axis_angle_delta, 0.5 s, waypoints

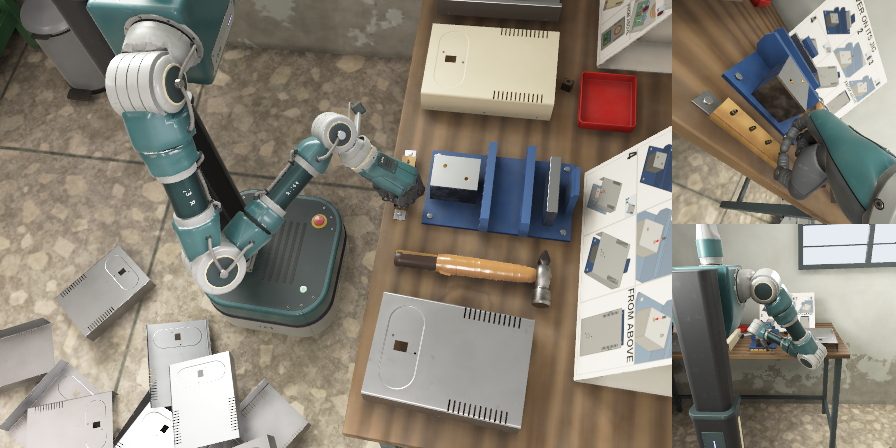R 437 -110 15, 12 -27 -96, 99 0 12, 0, tips 18 37 106, 20 52 108, 7 43 64, -10 41 57, -22 41 52. Base. Camera 580 -734 1244, -19 41 -89, 97 20 -12

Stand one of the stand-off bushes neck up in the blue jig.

position: 0.1 0.0 1.6; rotation: -0.21 -0.97 -0.14 0.1; thumb: 0.1 0.6 -0.3; index: 0.0 -0.6 -0.3; middle: 0.0 0.1 -0.1; ring: -0.1 0.1 -0.1; little: 0.0 0.1 -0.1
base: 0.0 0.0 0.0
